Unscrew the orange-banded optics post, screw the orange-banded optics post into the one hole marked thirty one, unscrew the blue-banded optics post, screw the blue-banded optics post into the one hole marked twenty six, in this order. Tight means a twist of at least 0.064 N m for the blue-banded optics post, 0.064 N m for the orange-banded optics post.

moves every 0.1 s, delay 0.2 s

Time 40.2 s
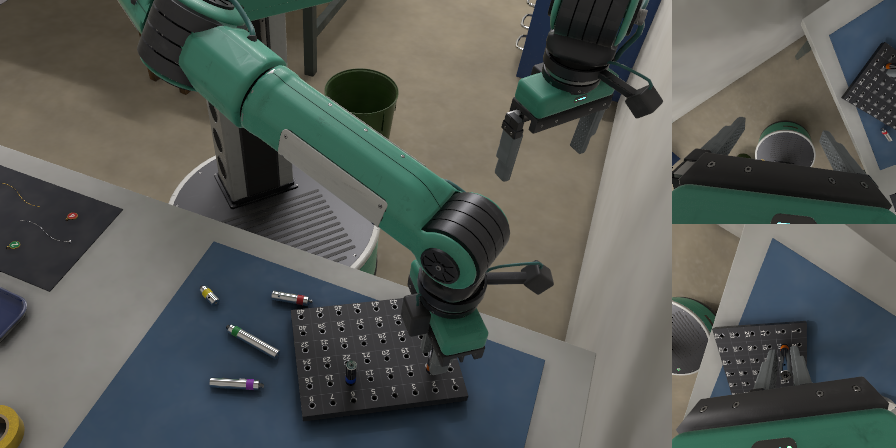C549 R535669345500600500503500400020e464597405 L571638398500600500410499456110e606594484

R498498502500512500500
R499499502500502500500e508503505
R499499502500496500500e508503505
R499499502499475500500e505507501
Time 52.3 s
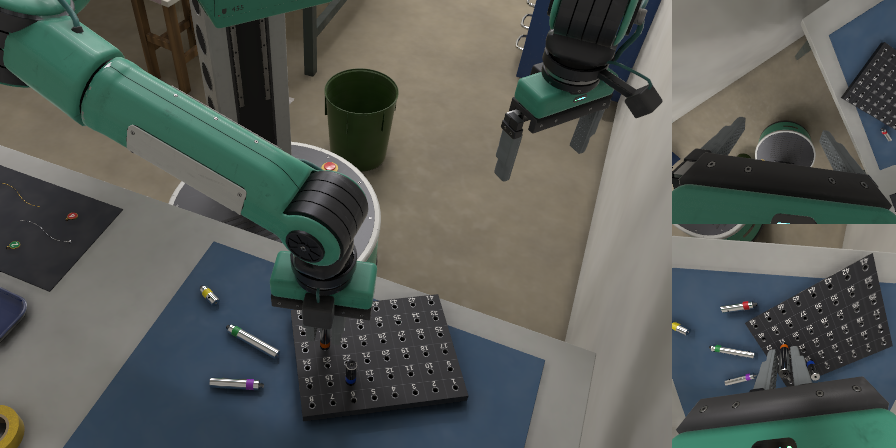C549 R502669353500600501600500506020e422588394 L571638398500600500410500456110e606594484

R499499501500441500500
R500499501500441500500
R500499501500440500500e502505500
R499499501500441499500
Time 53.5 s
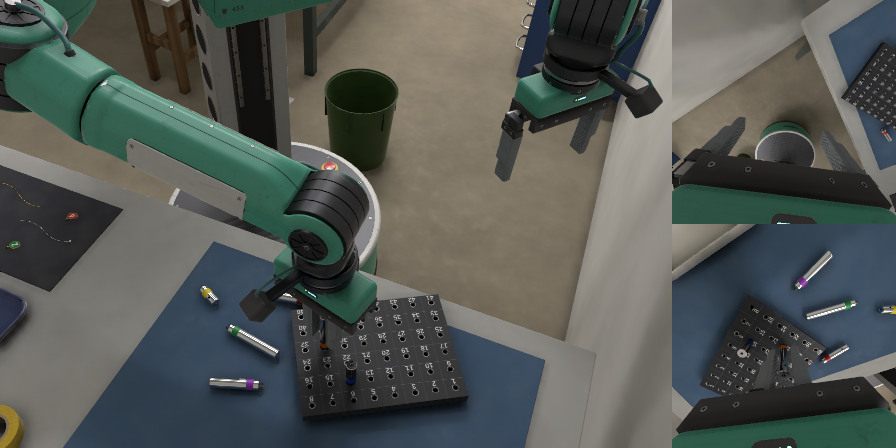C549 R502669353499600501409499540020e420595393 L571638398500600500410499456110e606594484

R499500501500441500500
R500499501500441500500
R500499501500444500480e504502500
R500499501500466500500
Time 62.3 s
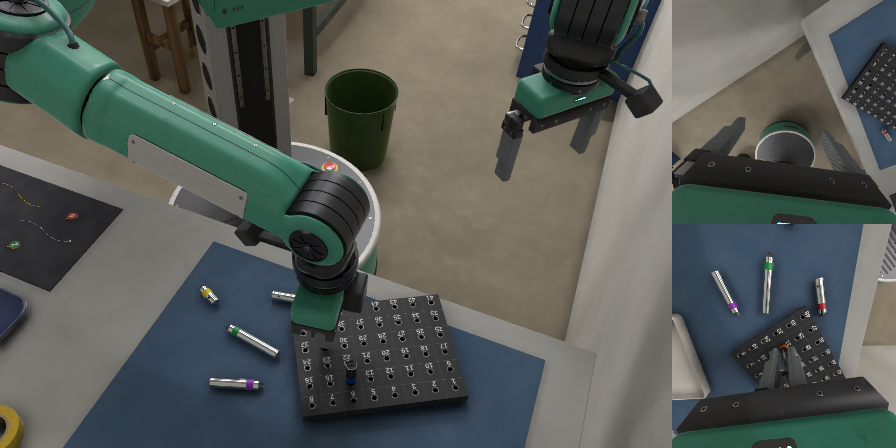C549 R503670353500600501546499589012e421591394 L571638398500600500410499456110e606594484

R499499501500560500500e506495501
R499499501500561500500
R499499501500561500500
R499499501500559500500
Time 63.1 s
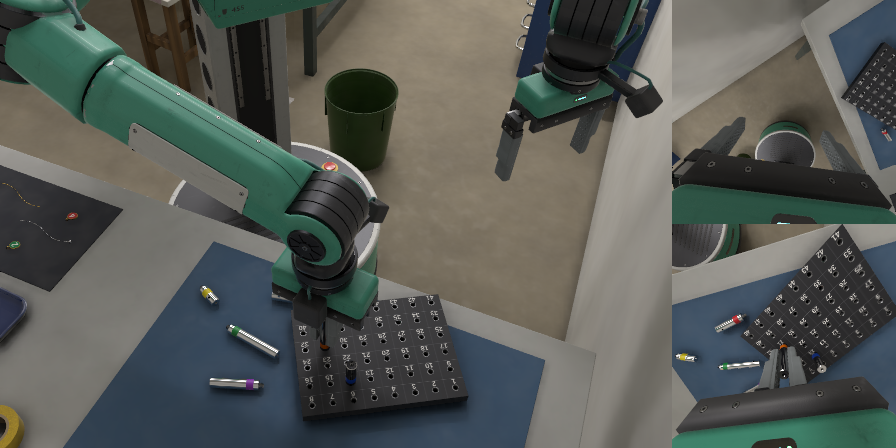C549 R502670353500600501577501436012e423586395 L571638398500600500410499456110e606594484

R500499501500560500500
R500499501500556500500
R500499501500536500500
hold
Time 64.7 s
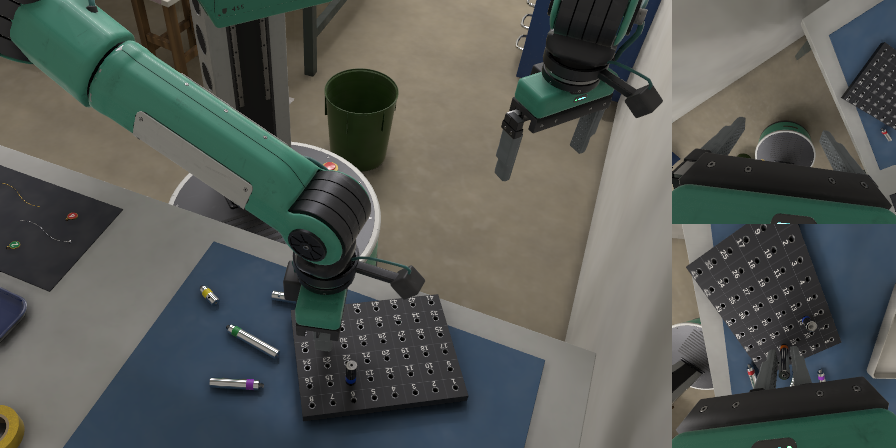C549 R503670353499600501503501400020e425583395 L571638398500600500410499456110e606594484

R499499501500441500500e501508499
R499500501499440500500
R500499501499440500500
R499499501500439500500
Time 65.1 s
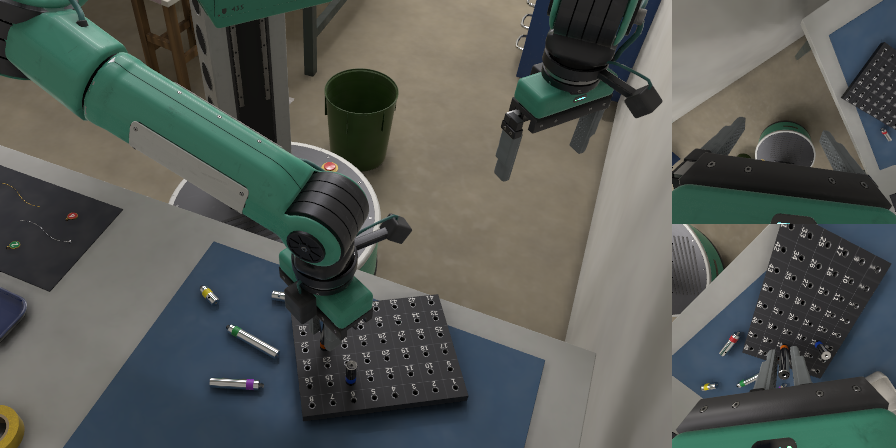C549 R502670353500600501579501439020e423586395 L571638398500600500410499456110e606594484

R500499501500440500500
R500499501500440500500
R499499501500440500500
R499499501500440499500e501507499
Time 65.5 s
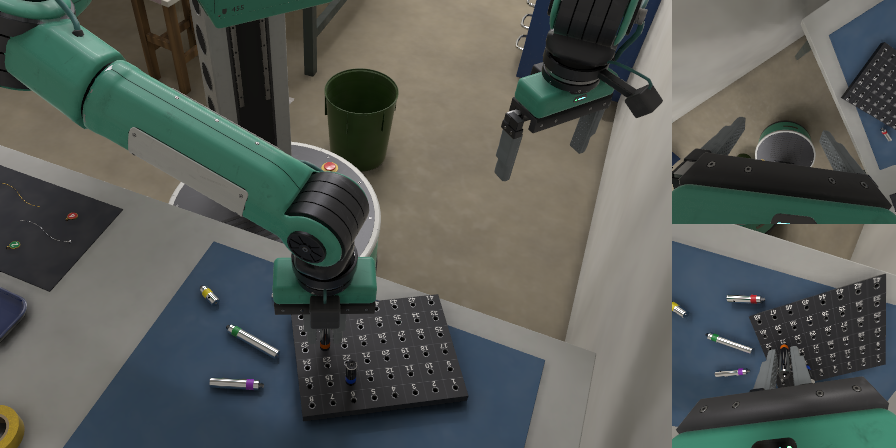C549 R502670353499600501597500525020e422590394 L571638398500600500410499456110e606594484

R499500501500441499500
R500498501500441500500
R500499501500440500500
R500499501500440500500
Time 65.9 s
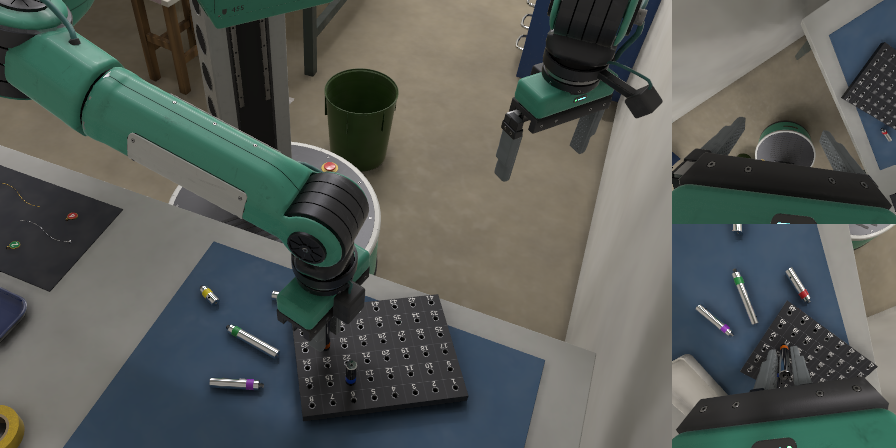C549 R502670353500600501542499591020e421593394 L571638398500600500410499456110e606594484

R499500501500441500500
R499499501500441500500e502504500
R499499501500440500500
R500499501500440500500
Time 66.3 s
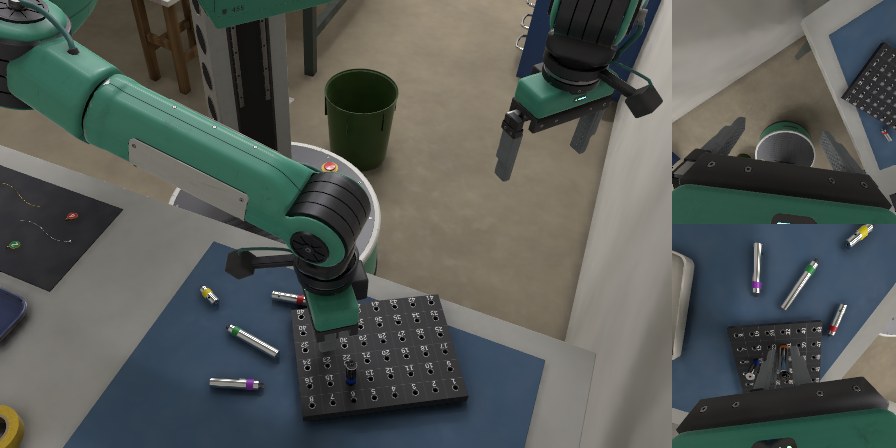C549 R502670353499600501455498589020e420595393 L571638398500600500410499456110e606594484

R500499501500441500500
R500499501500440499500
R499499501500440500500
R499499501500440500500e503503500
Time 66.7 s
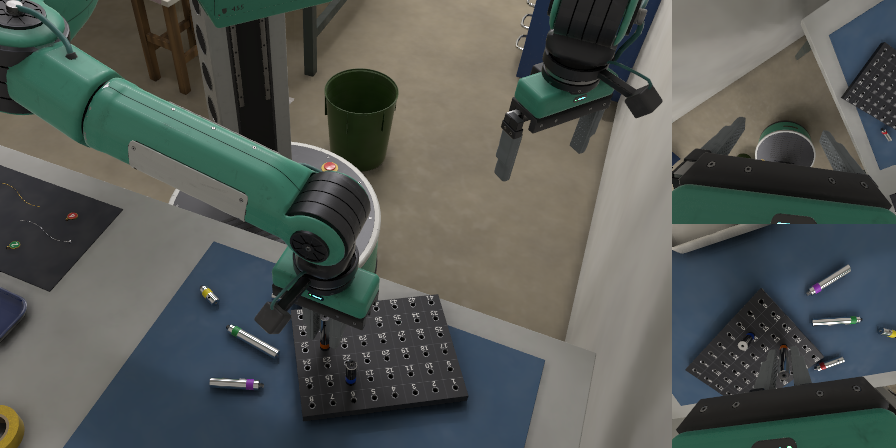C549 R502670353499600501402499520020e420597393 L571638398500600500410499456110e606594484

R500499501500441500500
R500499501500444500480
R499499501500465500500
R500499501500488500500
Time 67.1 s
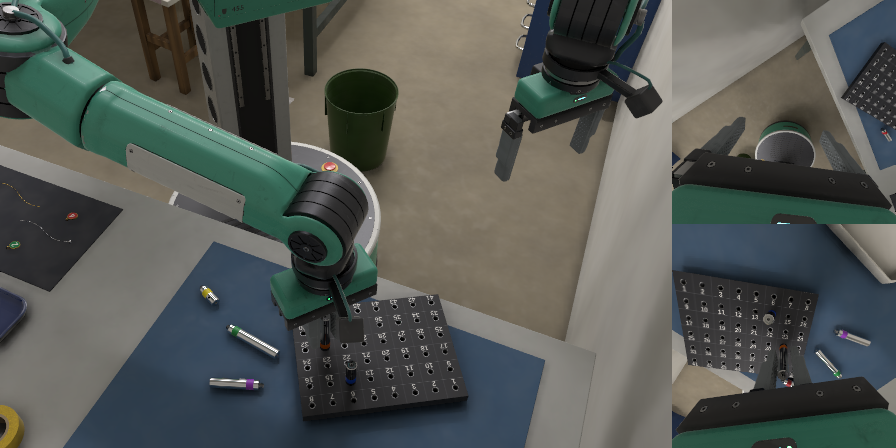C549 R502670353500600501423500436020e419598393 L571638398500600500410499456110e606594484

hold
R499499501500504500500
R499499501500525500500
R499499501500547500500
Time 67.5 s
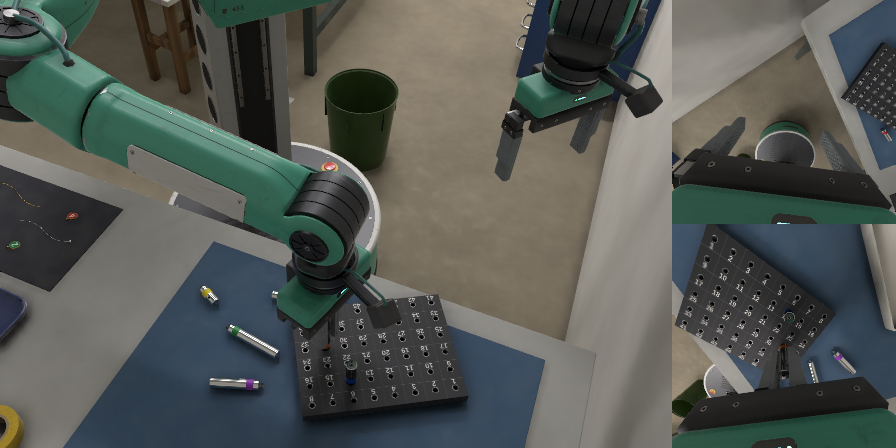C549 R502670353500600501437500422012e419598393 L571638398500600500410499456110e606594484

R499499501500558500500e506496500
R499499501500560500500
R499499501500561500500
R499499501500560500500
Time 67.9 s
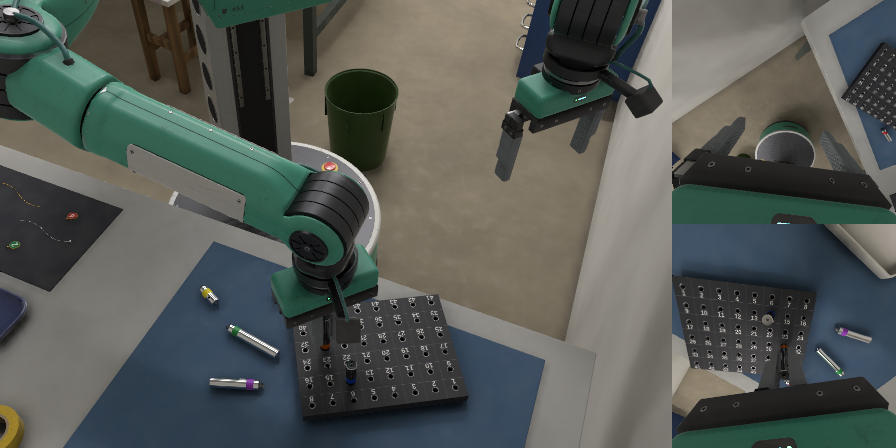C549 R502670353500600501402500480012e420597393 L571638398500600500410499456110e606594484

R499499501500559500500
R499499501500559500500e507495500
R499499501500560501500
R499499501500560500500
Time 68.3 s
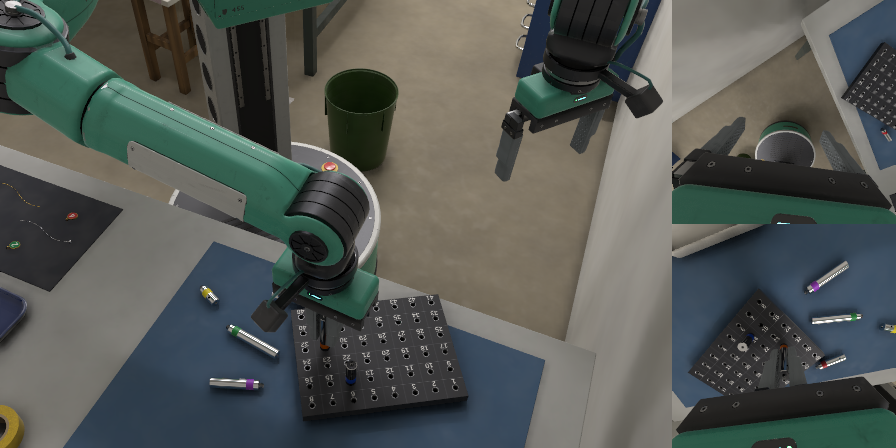C549 R503670353500600501423499564012e420595393 L571638398500600500410499456110e606594484

R499499501500560500500
R499499501500560501500
R499499501500560500500
R499499501500560500500e507496500
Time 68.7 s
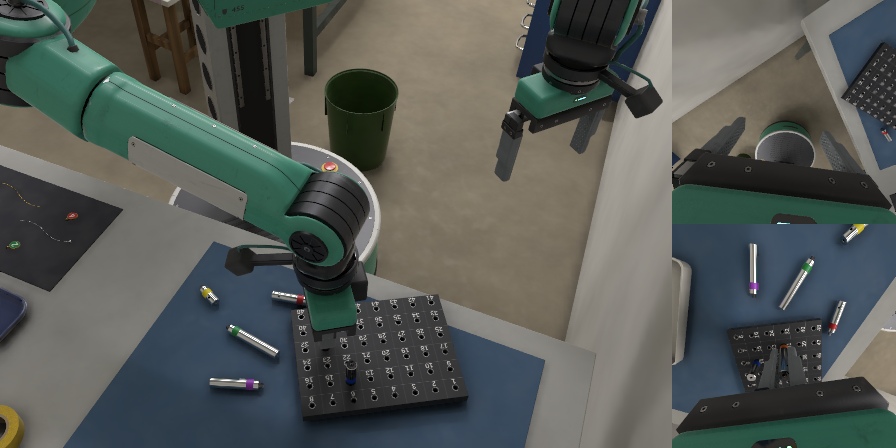C549 R503670353499600501503499600012e421593394 L571638398500600500410499456110e606594484

R499499501500560500500
R499499501500559500500
R499499501501560500500
R499499501500561500500e507494501
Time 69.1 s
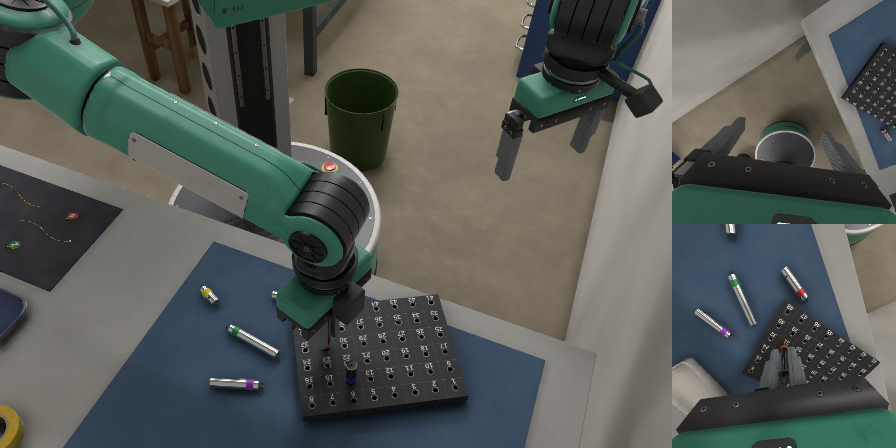C549 R502670353500600501579500561012e421591394 L571638398500600500410499456110e606594484

R499499501500559500500
R500499501500559500500
R500499501500561500500
R500499501500561500500
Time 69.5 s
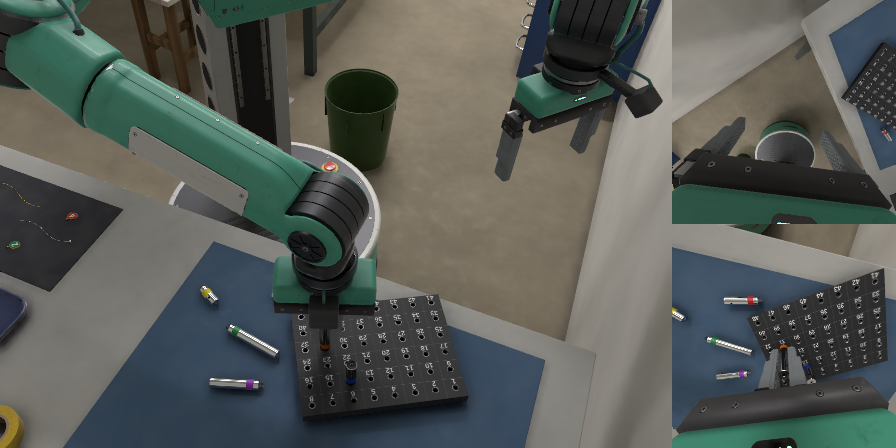C549 R502670353500600501597500476012e423588394 L571638398500600500410499456110e606594484

R500499501500559500500e508493502
R500499501500559500500
R500499501500560500500
R500499501500555500500
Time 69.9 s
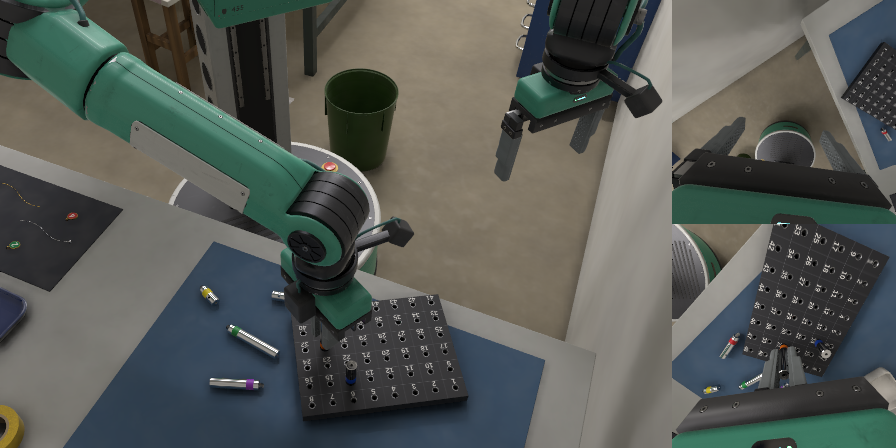C549 R502670353500600501541501409012e425584395 L571638398500600500410499456110e606594484

R500498501500535500500
R500498501500513500500
hold
hold
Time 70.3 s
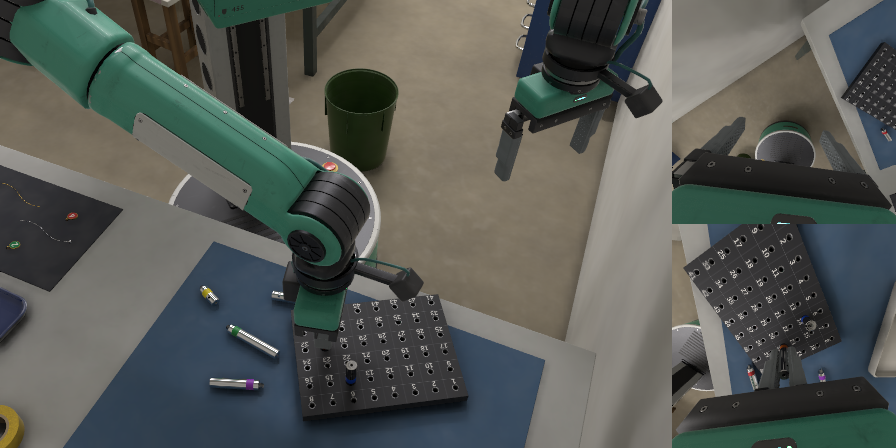C549 R502670353499600501478501402012e426582396 L571638398500600500410499456110e606594484

R500498501500500500510
R500498501500500500508
hold
hold
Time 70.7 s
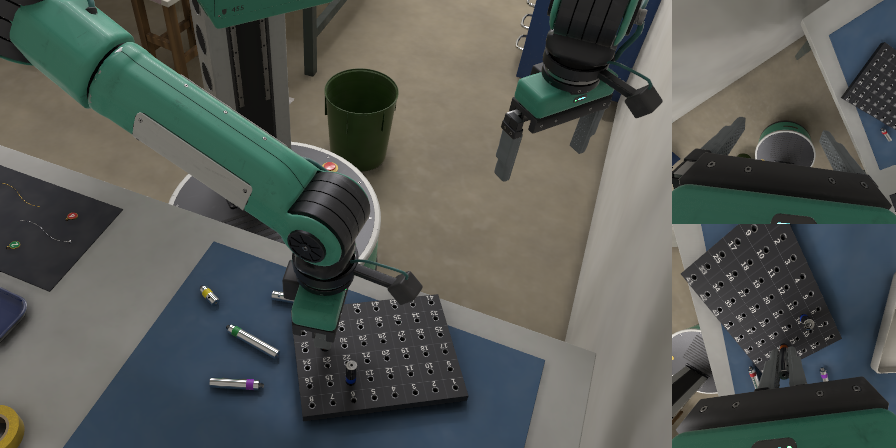C549 R502670353499600501477501403022e426582396 L571638398500600500410499456110e606594484

R499500501500495500500
R499500501500475499500
R499499501500453499500
R499499501500442500500
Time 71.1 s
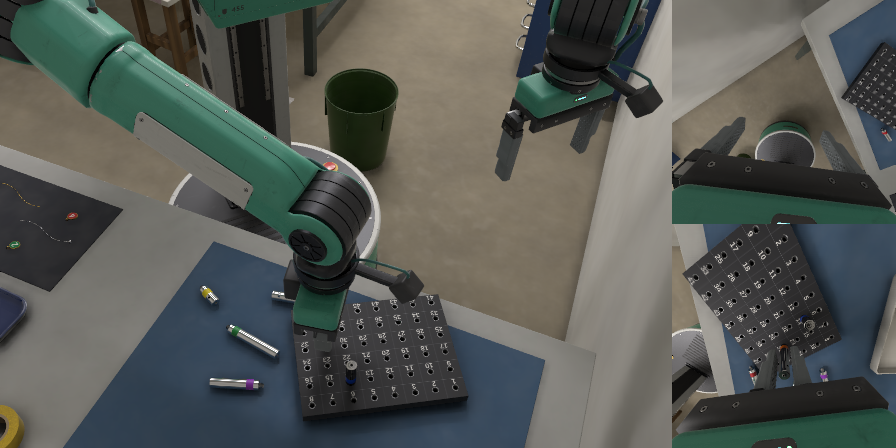C549 R503670353500600501485501401020e425583395 L571638398500600500410499456110e606594484

R500499501499440500500e501509498
R500499501500439500500
R499499501500440500500
R499499501500440500500
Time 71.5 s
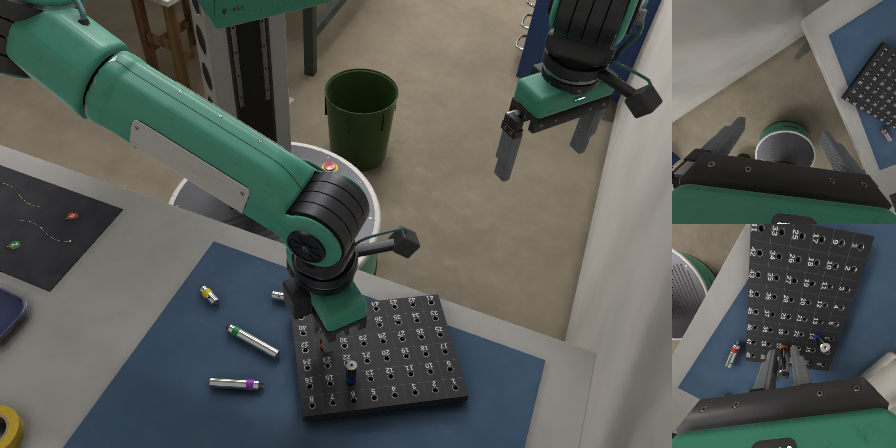C549 R503670353500600501564501423020e424586395 L571638398500600500410499456110e606594484

R499499501500439500500
R500500501500439499500
R500499501500441499500e502508499
R499499501500440500500
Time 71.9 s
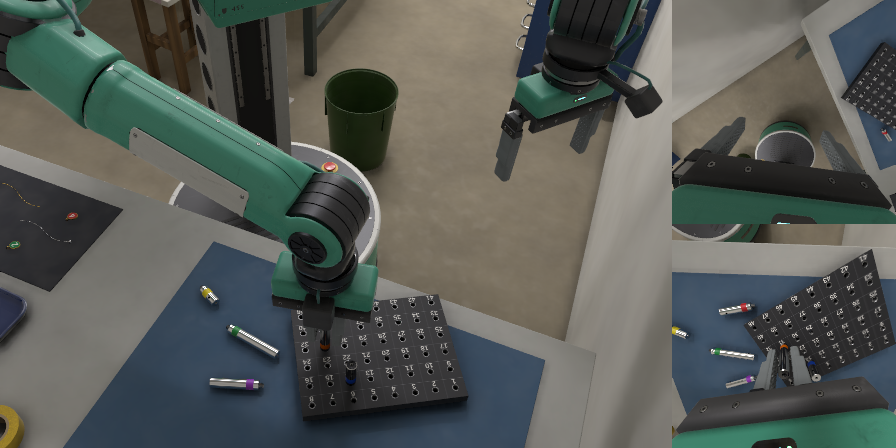C549 R502670353499600502600501502020e422590394 L571638398500600500410499456110e606594484

R499499501499440500500
R499499501500441499500
R500499501500440499500
R499499501500440500500e502505500
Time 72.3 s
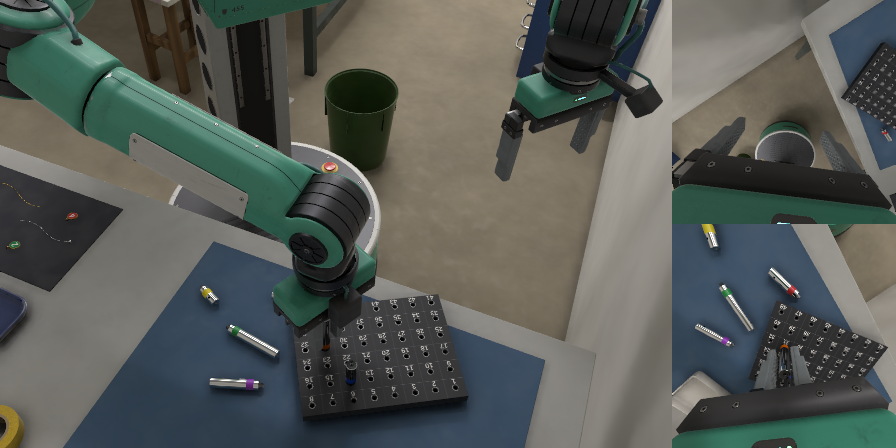C549 R502670353499600501561499580020e421593394 L571638398500600500410499456110e606594484

R500499502500440500500
R500499501500439500500
R499500501500439500500
R499499501500440500500
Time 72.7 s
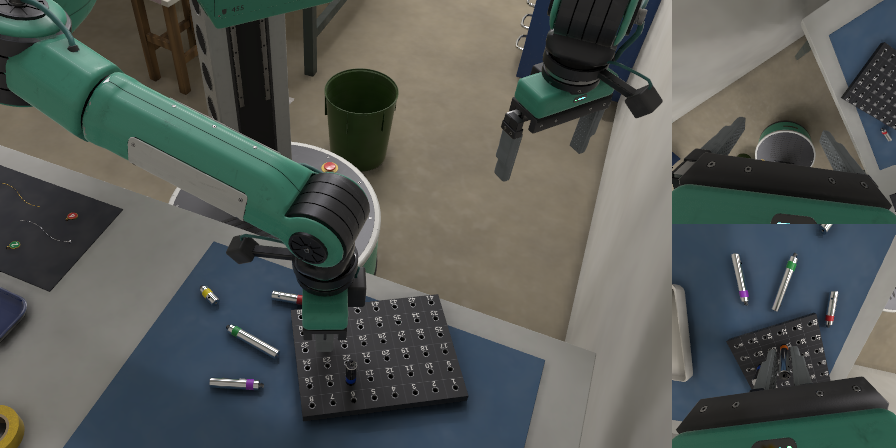C549 R503670353499600501476498597020e421595393 L571638398500600500410499456110e606594484

R500499501500440500500e503504500
R500499501500441500500
R500499501500440500500
R499499501500440500500
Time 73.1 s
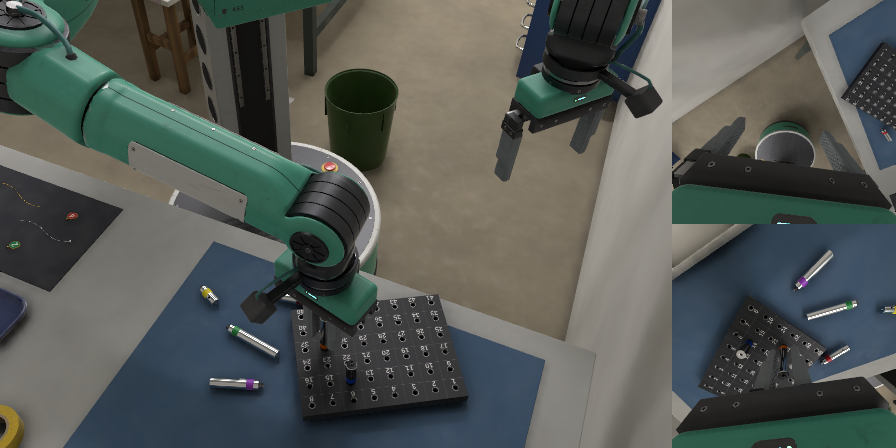C549 R502670353499600501414499551020e420596393 L571638398500600500410499456110e606594484

R500498501500444500480
R500499501500466500500
R499500501500488500500
hold
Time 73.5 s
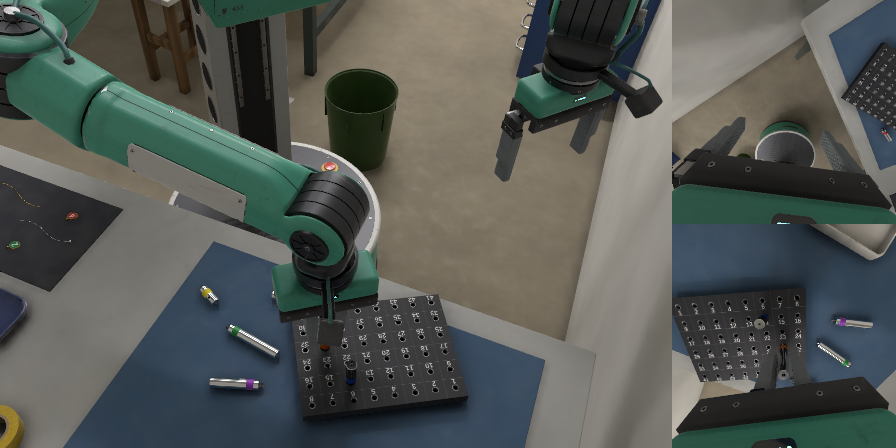C549 R503670353499600500408499461012e420598393 L571638398500600500410499456110e606594484

R499500501500504500500
R499500501500525500500e505499500
R499500501500547500500
R499500501500558500500
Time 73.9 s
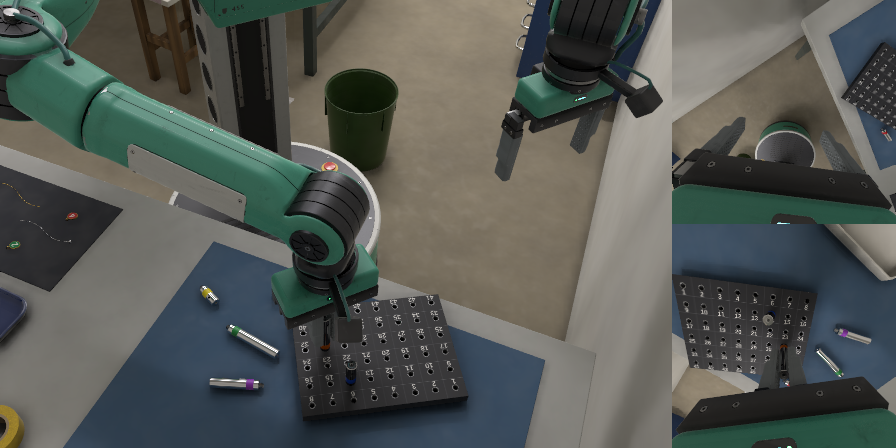C549 R503670353499600500407500462012e420598393 L571638398500600500410499456110e606594484

R499500501500559500500e506497500
R499500501500560500500
R499500501500560500500
R499500501500560500500
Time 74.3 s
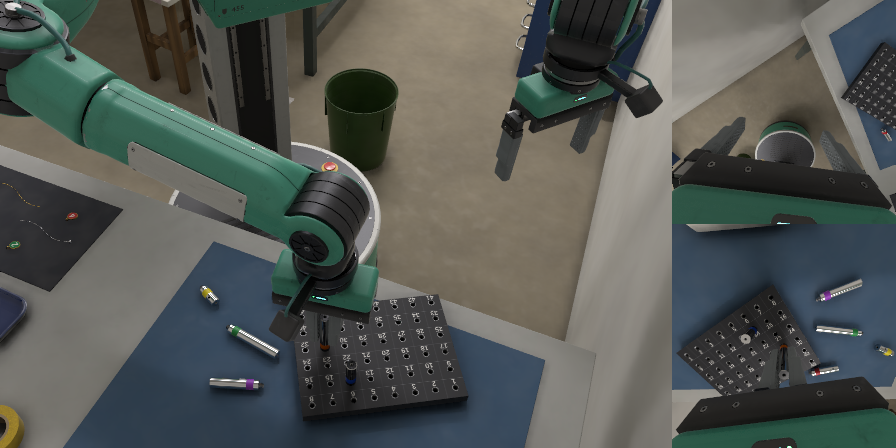C549 R502670353499600501411499545012e420596393 L571638398500600500410499456110e606594484

R499500501500561500500
R499500501500560500500e506497500
R499499501500559500500
R499499501500560500500
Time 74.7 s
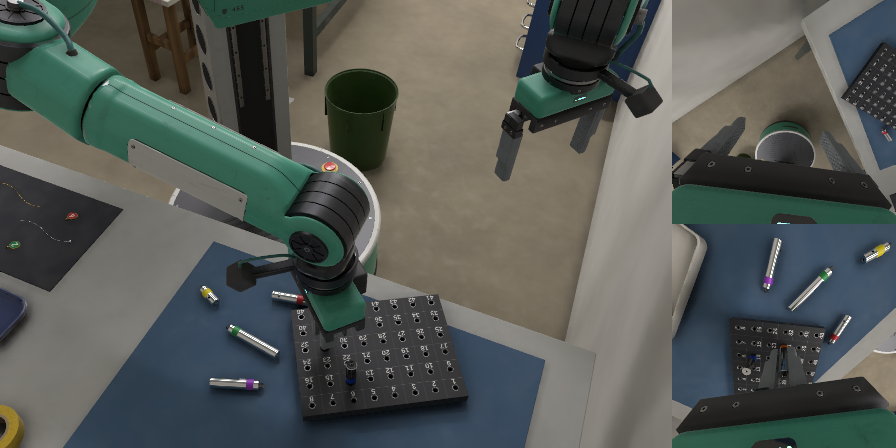C549 R502670353499600501480499598012e421594394 L571638398500600500410499456110e606594484

R500499501500560500500e505496501
R500499501500560500500
R500499501500560500500
R499499501500560500500
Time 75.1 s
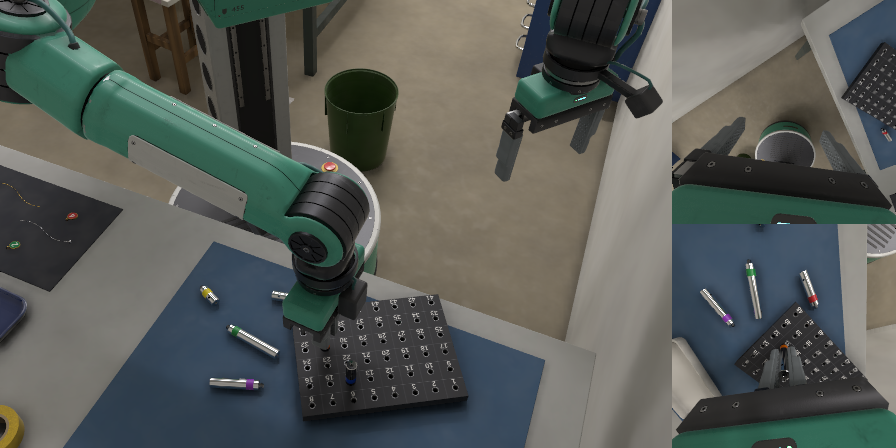C549 R502670353500600501564499577012e421592394 L571638398500600500410499456110e606594484

R499499501500560500500e506494501
R499499501500560500500
R500499501500560500500
R500499501500560500500
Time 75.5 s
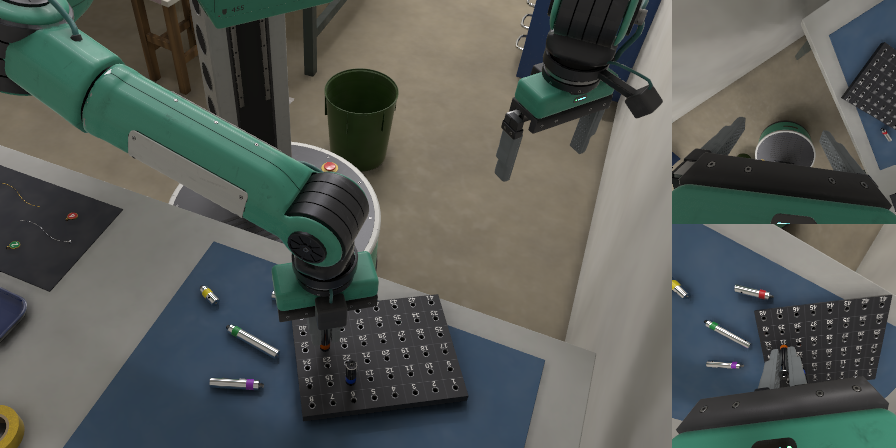C549 R502670353500600501600500499012e422589394 L571638398500600500410499456110e606594484

R500499501500560500500
R500499501500560500500e507493502
R500499501500561500500
R500499501500560500500
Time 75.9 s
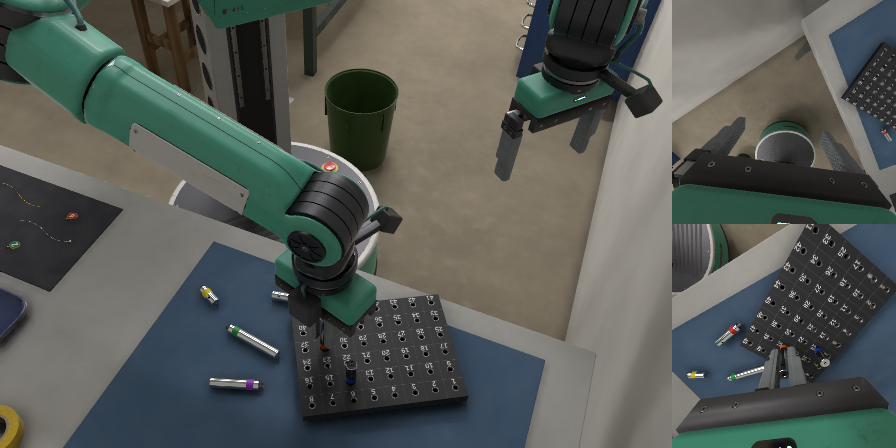C549 R502670353500600501561501421012e424586395 L571638398500600500410499456110e606594484

R499499501500556500500
R499499501500535500500
hold
R500499501500502500500
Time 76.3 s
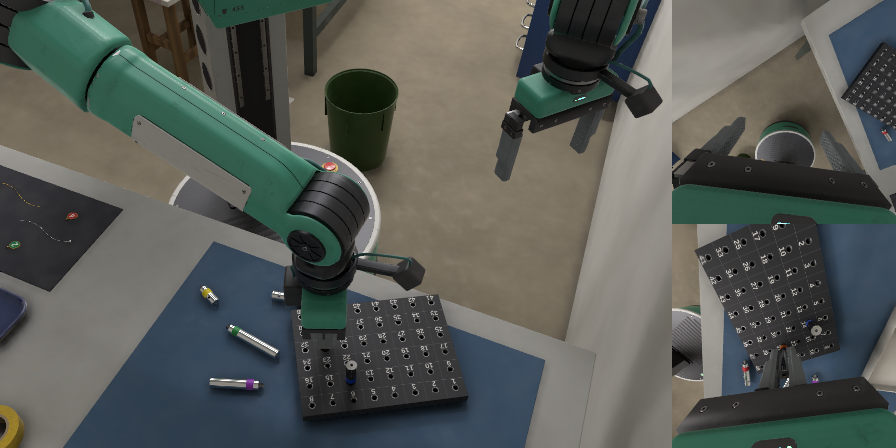C549 R502670353500600501483501401012e425583396 L571638398500600500410499456110e606594484

hold
R500499501500500500510
R500499501500500500508
hold
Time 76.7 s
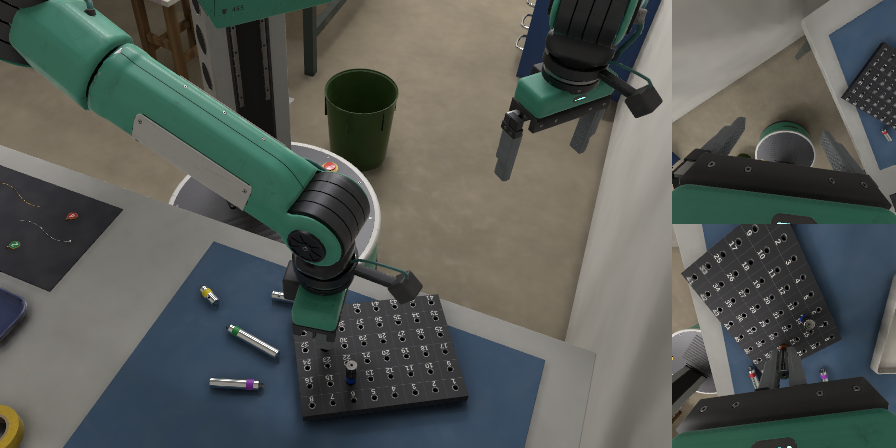C549 R502670353500600501478501402015e425583396 L571638398500600500410499456110e606594484

R499499501
R499499501500496500500
R499499501500475500500
R499499501500453500500
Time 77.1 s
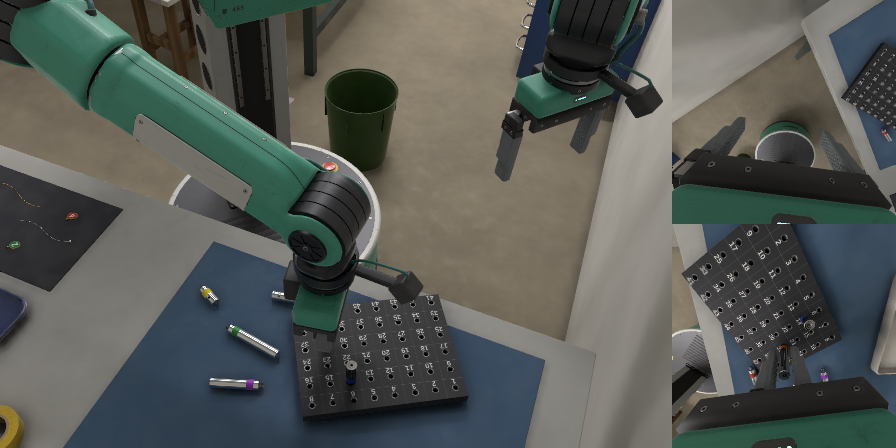C549 R503670353500600501480501402020e425583395 L571638398500600500410499456110e606594484

R500499501500443499500e500509498
R500499501500440500500
R499499501500440500500
R499499501500440500500
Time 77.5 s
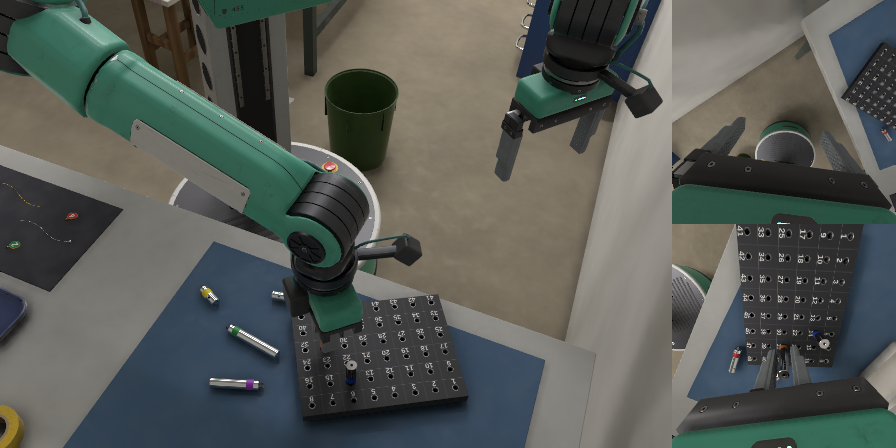C549 R503670353500600501555501417020e424586395 L571638398500600500410499456110e606594484

R499499501500440499500
R500499501500440499500
R500499501499440500500
R499499501499441500500e502507499
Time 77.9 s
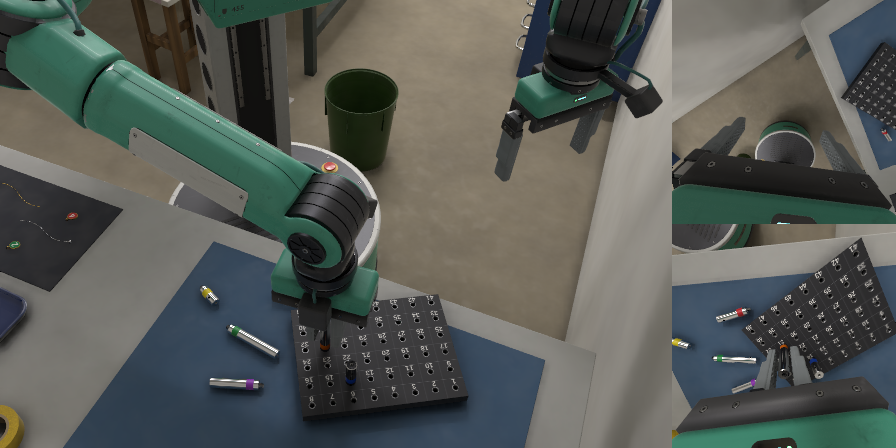C549 R502670353500600502600500492020e422590394 L571638398500600500410499456110e606594484

R499500501500441500500
R499499501500440500500
R500499501500440500500
R500499501500441499500
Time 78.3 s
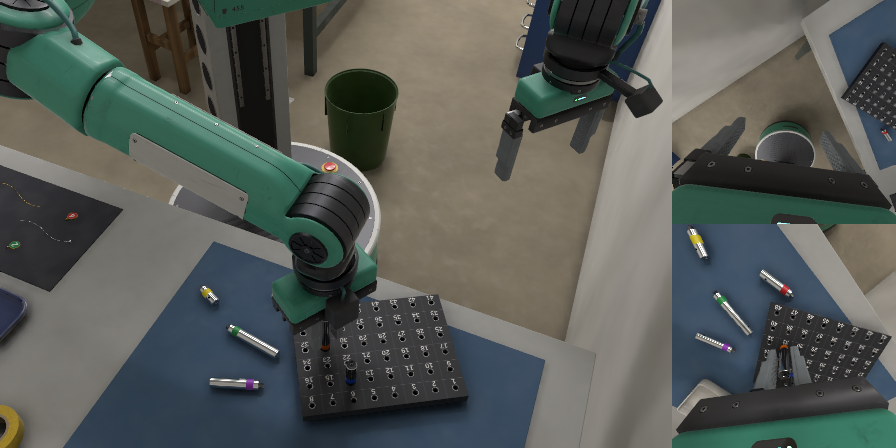C549 R502670353499600501569500573020e421592394 L571638398500600500410499456110e606594484

R499499501500441499500e502506499
R499499501500440500500
R500498501500440500500
R500499501500441500500
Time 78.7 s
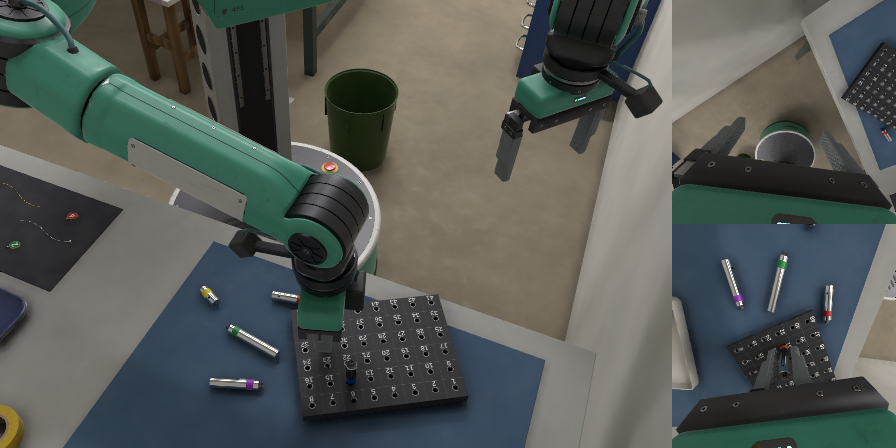C549 R502670353499600501486499599020e421594393 L571638398500600500410499456110e606594484

R499499501500440500500
R499500501500440500500e503503500
R500500501500439500500
R500499501500439500500
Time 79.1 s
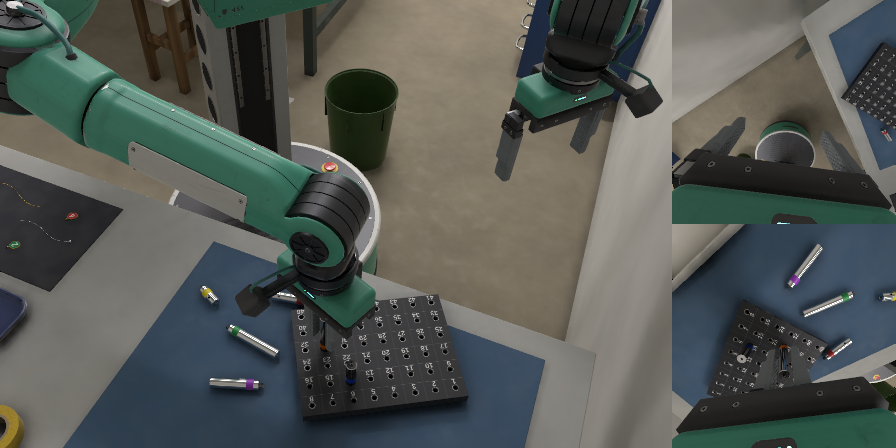C549 R502670353499600501414499552020e420596393 L571638398500600500410499456110e606594484

R500499501500440500500
R499499501500440500500
R499498501500441500500
R500499501500444500480
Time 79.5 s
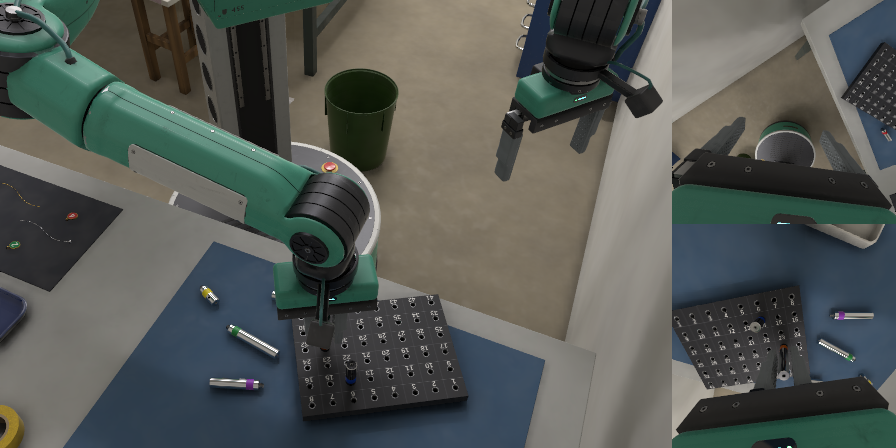C549 R502670353499600501406500465020e420598393 L571638398500600500410499456110e606594484

R500499501500465500500
R500499501500488500500
R499499501500498500500
R499499501500504500500
